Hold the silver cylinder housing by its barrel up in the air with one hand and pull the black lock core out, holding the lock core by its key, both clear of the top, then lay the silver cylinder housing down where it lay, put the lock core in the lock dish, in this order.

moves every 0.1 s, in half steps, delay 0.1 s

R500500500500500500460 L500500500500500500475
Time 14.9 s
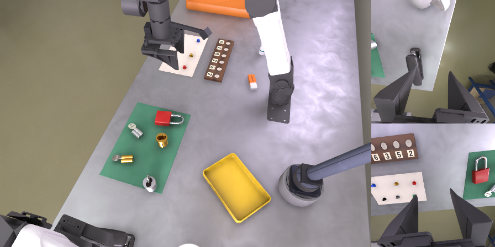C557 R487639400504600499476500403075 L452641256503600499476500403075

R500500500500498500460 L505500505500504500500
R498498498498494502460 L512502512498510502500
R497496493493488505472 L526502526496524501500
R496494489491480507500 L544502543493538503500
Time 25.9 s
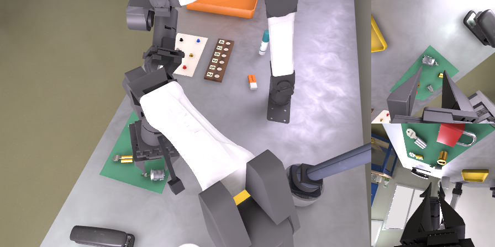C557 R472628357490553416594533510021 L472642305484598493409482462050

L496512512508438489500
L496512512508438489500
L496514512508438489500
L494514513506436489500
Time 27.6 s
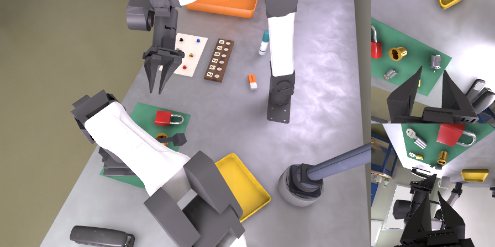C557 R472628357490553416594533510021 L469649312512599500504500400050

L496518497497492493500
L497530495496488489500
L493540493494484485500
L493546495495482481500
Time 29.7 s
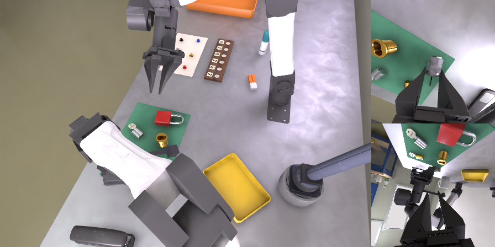C557 R472628357490553416594533510021 L466659311512599506507505400033

L502468498538544532500
L502472498537544534500
L498472498535544538500
L496472497532542539500
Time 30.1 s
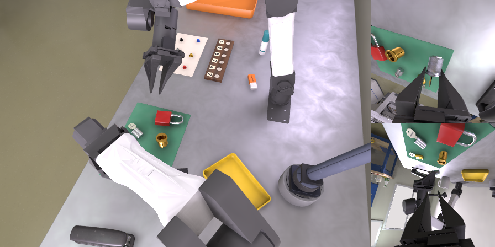C557 R472628357490553416594533510021 L466655310496596527477526406033

L494472499532542543500
L494474501532540545500
L494474501529540549500
L492474501527540551500
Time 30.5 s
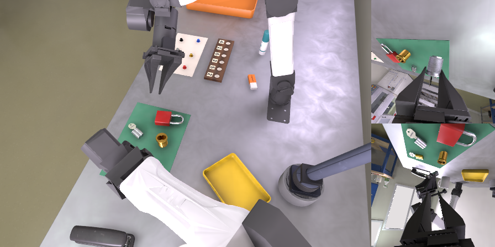C557 R472628357490553416594533510021 L466653308484588545449532420033

L490474502526538553500
L490474502526536557500
L490472502522532554500
L491472505520530552500
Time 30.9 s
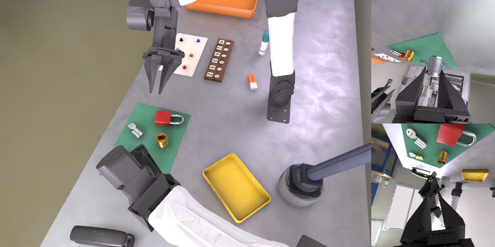C557 R472628357490553416594533510021 L465652307472571564420520443033

L489472506518522541500
L489472506513516532500
hold
L488474510508504513500
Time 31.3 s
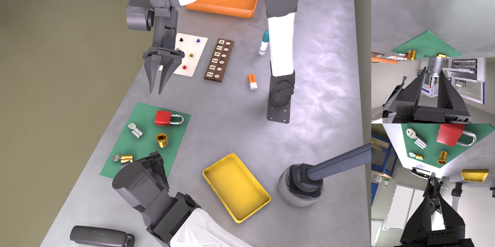C557 R472628357490553416594533510021 L465651306468560573410505456033

L488476510
hold
hold
L488480512511500508500
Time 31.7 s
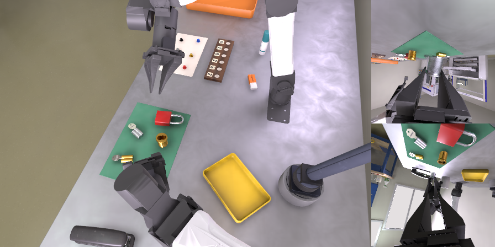C557 R472628357490553416594533510021 L465651306467559574409502458033

L489486517511498506500
L490498523514496504500
L488508525514494500500
L492516527514492498500
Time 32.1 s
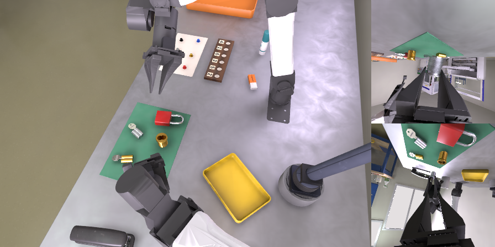C557 R472628357490553416594533510021 L465653307466557575410505456033

L492516525512494500500
L490512523512496502500
L489504519
L488494514
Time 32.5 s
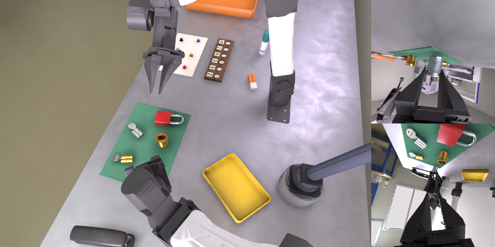C557 R472628357490553416594533510021 L466660309466556575413511452033

L490490513
L492490511
L493490509
hold
hold
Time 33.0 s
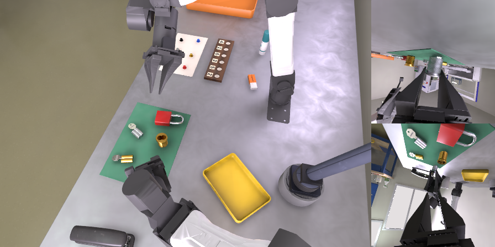C557 R472628357490553416594533510021 L465660310465555576413511452033

L493492507
L493496507
L497498508
L495500505
hold
L497500506502500502517
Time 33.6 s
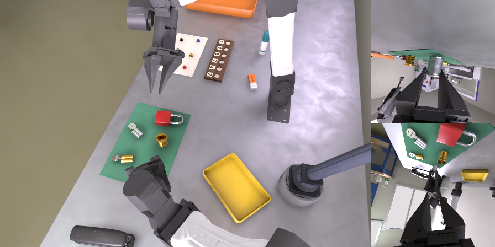C557 R472628357490553416594533510021 L465660310464553577413510452033

hold
hold
hold
L498500502
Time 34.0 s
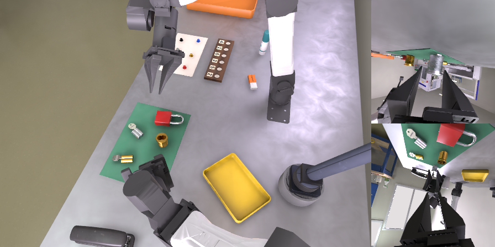C557 R472628357490553416594533510021 L465660310464553577413510452050

L500494502
L502484500
L505466495500502502500
L509446495497504504500
L512440498489508508500
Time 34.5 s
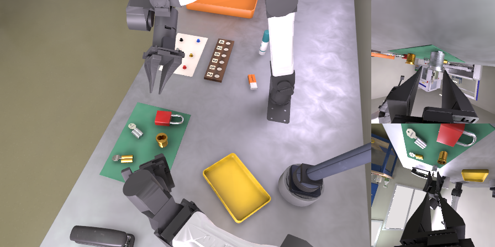C557 R472628357490553416594533510021 L466657309465554577412510453050

L517446496478512513500
L524464500465518517500
L528478502456524522500
L526488504450528523500
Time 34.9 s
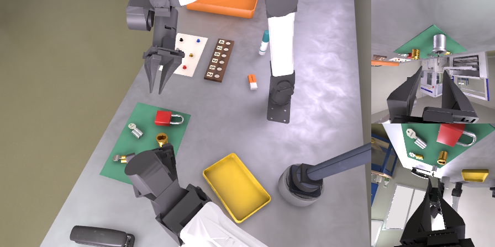C557 R472628357490553416594533510021 L469648309466563570408494461050

L524492504450532525500
L519496505448534522500
L518498503448536520500
L516500502450538521500
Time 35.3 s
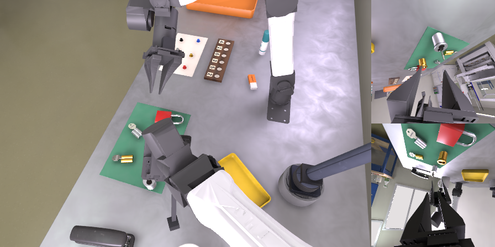C557 R472628357490553416594533510021 L473647309468579553405470487050

L514502498450538521500
L512502498451540519500
L510502498451542517500
L509504497453542517500
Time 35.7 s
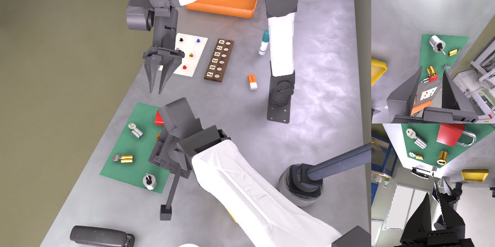C557 R472628357490553416594533510021 L476647309468589534411459523050

L507506497453542515500
L505506497453544515500
L503506494453544513500
L503508494453544513500
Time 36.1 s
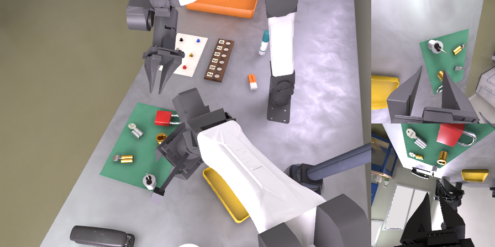C557 R472628357490553416594533510021 L477648308465592515427463558050

L501508494453546513500
L499510494454546511500
L495508491454544509500
L495510493456542510500
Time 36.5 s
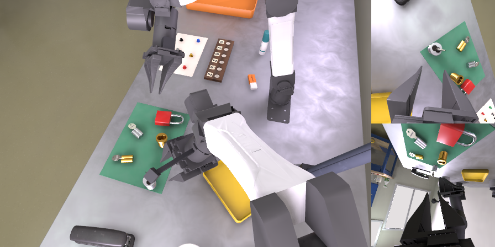C557 R472628357490553416594533510021 L477650307460591498451480585050

L495508493460540508500
L497508495469530507500
L499506494477520505500
hold
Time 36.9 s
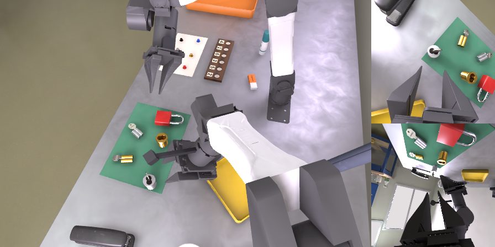C557 R472628357490553416594533510021 L476651306453587488473499596050

hold
hold
L497512493496502501500
L491520491494504501500
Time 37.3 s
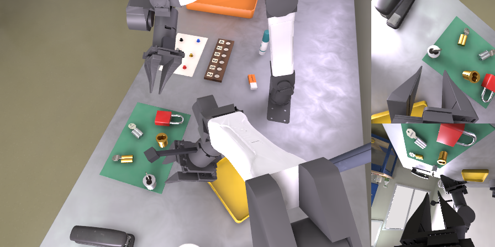C557 R472628357490553416594533510021 L476651306452587487475501597050

L482534487492506501500
L470540485491504503500
L462544484493504503500
L464542486
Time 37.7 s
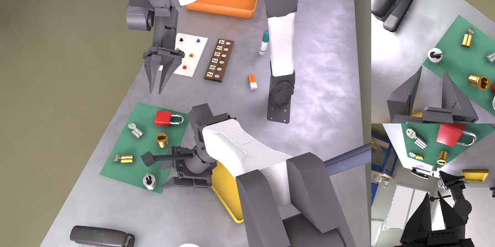C557 R472628357490553416594533510021 L472657304451586484478505597050

L467534489496502501500
L473528492
L479522493
L487516494
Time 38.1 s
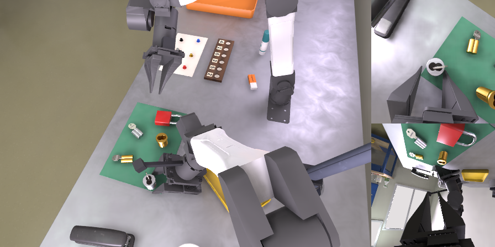C557 R472628357490553416594533510021 L466663302450585484479506598050

L493508495
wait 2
L491506495
L488506496
L485506494
L483506493
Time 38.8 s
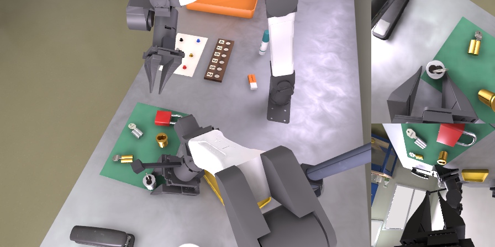C557 R472628357490553416594533510021 L465664302450585484480507598049

L485506494500498502460
L492506497500500502460
L498506498498500500460
hold
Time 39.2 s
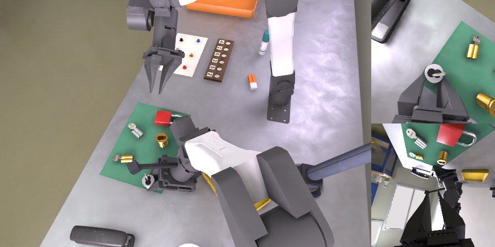C557 R472628357490553416594533510021 L463664302449585485479505598028

R502496498 L499504494
R504496488500496500500 L499498494
R504496474498496500500 L501488494
R506496448498490498500 L503472494498500500500
R509496427497486493500 L505452497501502504500
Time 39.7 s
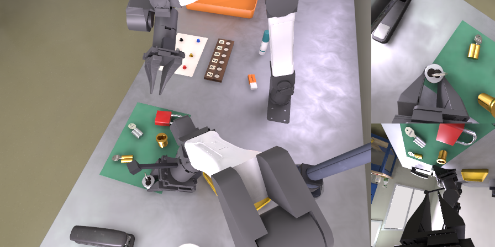C557 R473628355492553416594532511021 L464664302450585483480507598028

R516496407497484491500 L512428500508504511500
R520496396497484491500 L526414504513508520500
R527498389498482490500 L544412501516514529500
R533498390498482490500 L557418495517516533500
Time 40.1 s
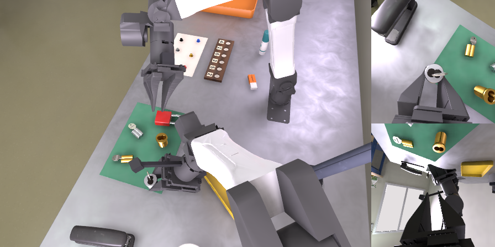C557 R476627339503552415594528520021 L467655301447584487482505598028

R536498398498484490500 L560426491517516533500
R534498412497486491500 L552434494518514531500
R526500435497490493500 L537446496516510527500
R519500456499492496500 L525458498513506522500
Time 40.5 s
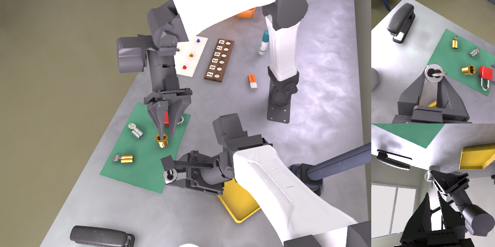C557 R482627320515550415593522530021 L479643300434575502495493600028

R510502475 L510470500
hold
hold
hold
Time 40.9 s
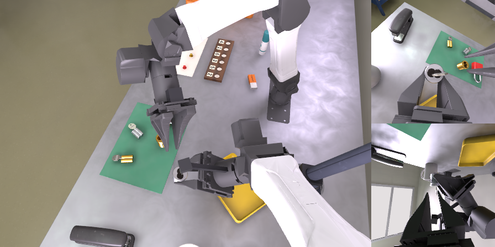C557 R485626315519550415592521533021 L483640300429570507499488599028

R501502492499500496500
R502502486497502493500
R507504479496504489500
R512508472494506483500
R517510468493506481500
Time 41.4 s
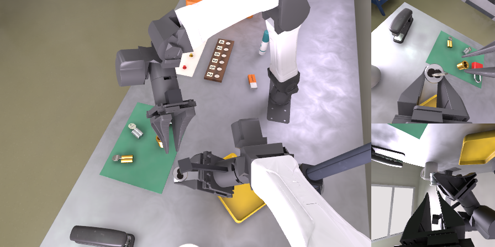C557 R485626313519548414593519531021 L483640300429570507499489599028

R515508468493506481500
R514504474494506485500
R511500479496504489500
hold
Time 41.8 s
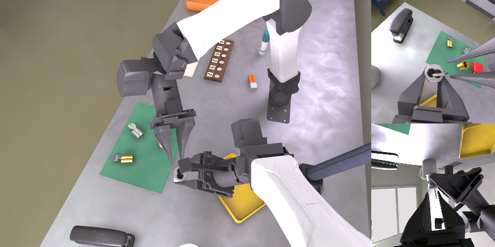C557 R488628307521542412596508527021 L483640300429570507499489599028

hold
hold
R505494495496500499500
R509494491494502499500
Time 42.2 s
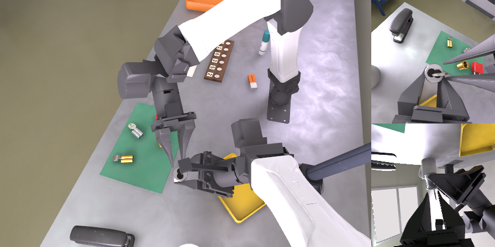C557 R488629306521541411596506526021 L483640300429570507499489599028

R512494486494506499500
R513494480494506499500
R512496475496506499500
R510500475498504500500
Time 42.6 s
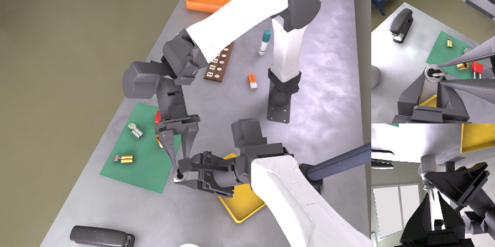C557 R490628303518537409597506522021 L483640300429570507499489599028

R507502481
R504502486
R503500492
hold
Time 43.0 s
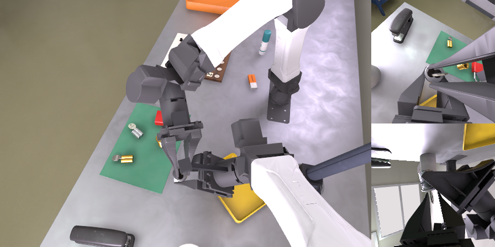C557 R491628300517537409598506521021 L483640300429570507499489599028

hold
R502502500500500500479
hold
hold
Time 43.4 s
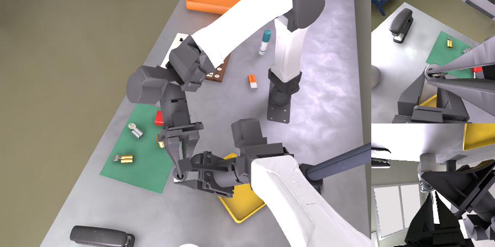C557 R491628299517537409598507521002 L483640300429571507499489599028

L494480499505498509500
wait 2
R505484497496498501500 L499492496502498502500
R503468490491496505500 L503504492498498498500
R504450488487494508500 L508516487495500493500
R502432486482492513500 L511528479492500489500
R507412483478490515500 L517538480490502484500
R509394479475488518500 L519544479489502482500
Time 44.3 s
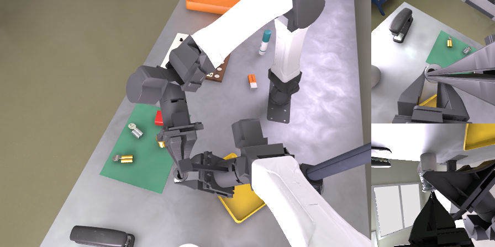C557 R491628299517536408597507521001 L483641299430571507499489599028

R509386481 L519542479
R507388481 L519540481
R504398484479492517500 L513534482490500486500
R504410488481494515500 L509528483491500491500
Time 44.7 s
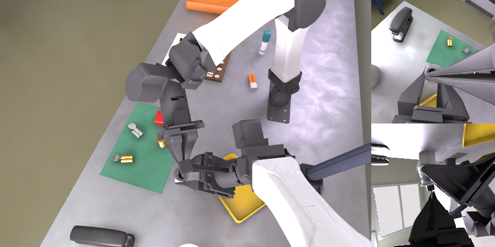C557 R492625299518536408597506521001 L483641299430571507499489599028

R503426492486496514500 L508520487493500493500
R503436494488496512500 L504514486495500495500
R501440496 L504512486
L506512489
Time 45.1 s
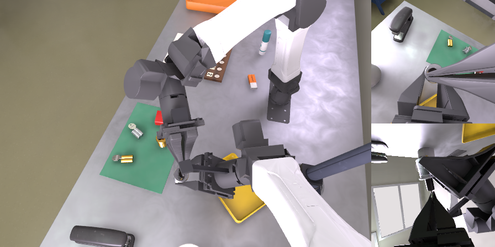C557 R492623299518537409598505521001 L483641299430571507499489599028

hold
hold
R503434490485496516500 L508518487493500493500
R504422488481494519500 L511526483491500491500
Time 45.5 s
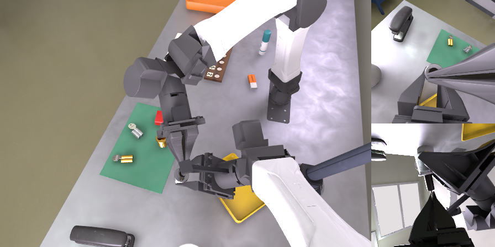C557 R492621298518536408598505522001 L483641299430571507499489599028

R500438490 L504518488495498493500
R501474492
R500496498498498502500 L498494502
R500502498 L495490503501500504500
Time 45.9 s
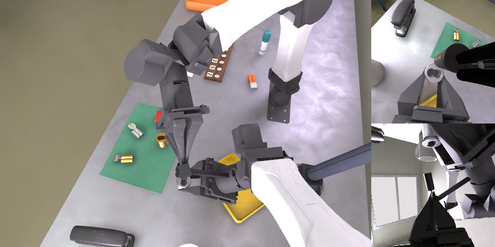C557 R492613297517531406596514523001 L485646297435576504499494600028

R502508498502500498500 L493484505503498507500
R500514502505502497500 L489478504504498511500
R497512504505502497500 L489478504
hold
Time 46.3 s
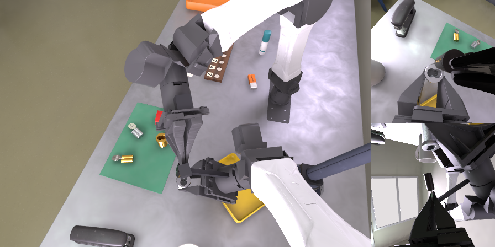C557 R492614298517532407597513522001 L485645297434575504499493600028

hold
hold
R497494508
R493492521
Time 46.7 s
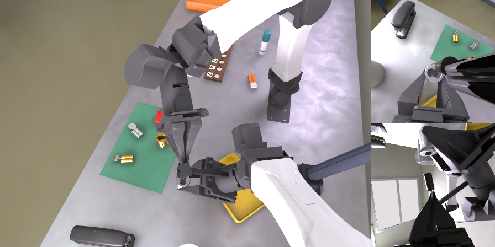C557 R492615298517533407597511522001 L485645297433574504499493600028

R489488543502500502500
R486480565505500505500
R487476587513502508500
R495474600523504510500 L493486503
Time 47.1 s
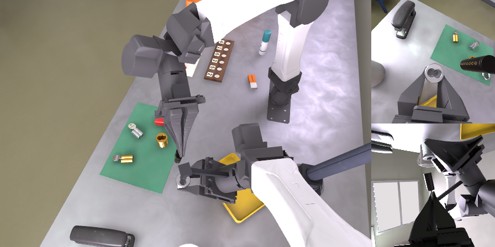C557 R490615308516538409597511522001 L485645297433574504499493600028

R508478608534506513500 L484490502502496502500
R520484610542508518500 L471498502500492500500
R531492604549512522500 L447510502497486493500
R541498591553514522500 L428520505492482489500
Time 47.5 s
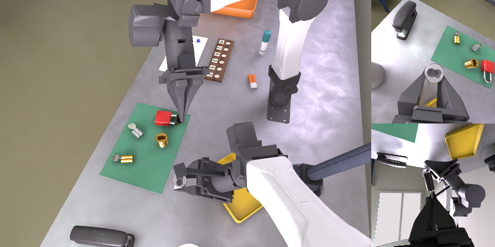C557 R492613329508560420597513520001 L482645296434575501496495600028

R553514577556514515500 L413526515490478484500
R566530557558512503500 L412530523493478483500
R576544534561512495500 L425536527494482487500
R580550516562510493500 L444542524495488491500
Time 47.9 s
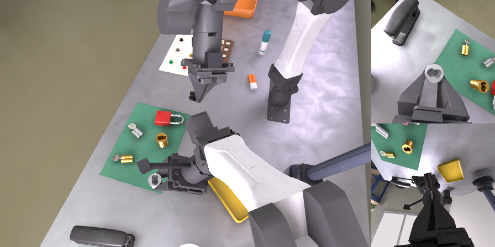C557 R502617342497585448598513517001 L467652299445583488482502598028

R585556501559508499500 L465546515497494495500
R587560487552506506500 L482544509
R586560479544504515500 L489532506
R577556473535502520500 L491524505
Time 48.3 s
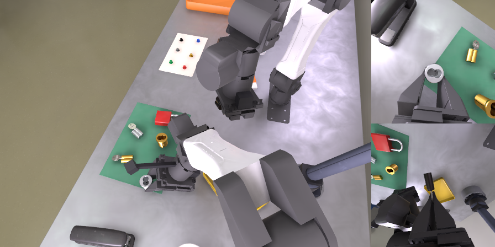C557 R518628341496598482598507516001 L462661301449585483477506597028

R558542478526500518500 L493516503
R539528484516500513500 L496510501502500502522
R521514493
R508508499506500503500 L496506499
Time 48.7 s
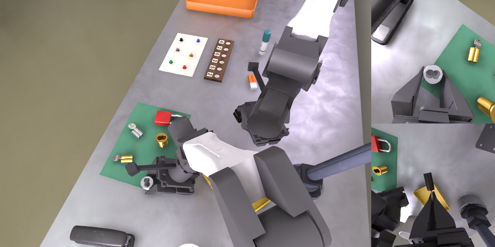C557 R528635336486599497597515517001 L462664302448584485477504597050

hold
hold
hold
R499506496504500503500 L502498498
R496512487505500505500 L506488499
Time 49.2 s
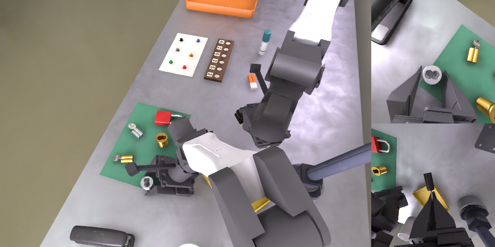C557 R529636336486599498597515518001 L461664302448584485478504597050

R492524472507500507500 L510468498
R490532458509500509500 L518446501
R485538439510498514500 L521420495
R481540426509498518500 L517408480504498503500
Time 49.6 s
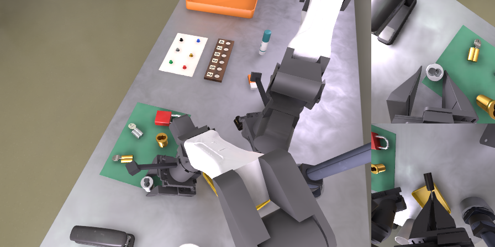C557 R528640332482598502597517519001 L464660301449584483478506597050

R480536418511498520500 L509402457504496503500
R480532416511496520500 L503404440504496503500
R481524422511496520500 L496410431504494503500
R484516433509496518500 L493420428502494502500
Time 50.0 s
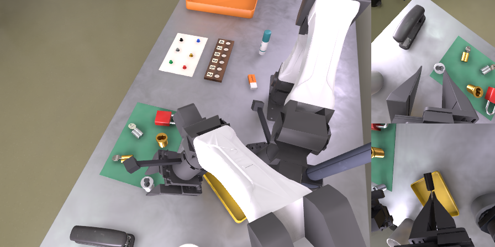C557 R525648317471595508594526522001 L466643295448584485476503597050

R487508450506498513500 L495442441500496500500
R491504466505498509500 L496462457500496500500
R494500483 L499478478
hold
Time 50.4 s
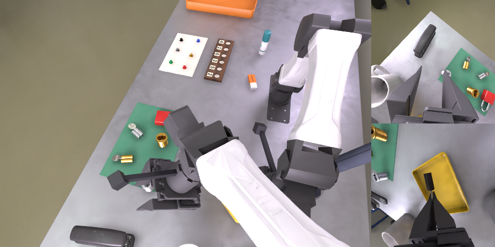C557 R523650307464592511591533524001 L465631284448584484473502596050

R498498498501500504500
hold
hold
R498504502
